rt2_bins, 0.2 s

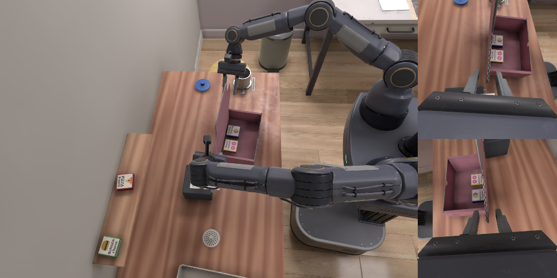R 654 -161 950, 1 64 -77, 100 -1 0, 34. L 657 142 951, 0 -64 -77, -100 1 0, 34. Base. Camera 505 579 1904, 17 -46 -87, -97 -21 -8

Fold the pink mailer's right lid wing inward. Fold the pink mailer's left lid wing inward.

0 128 128 128 128 128 128 176 128 128 128 128 128 127 176 128 128 128
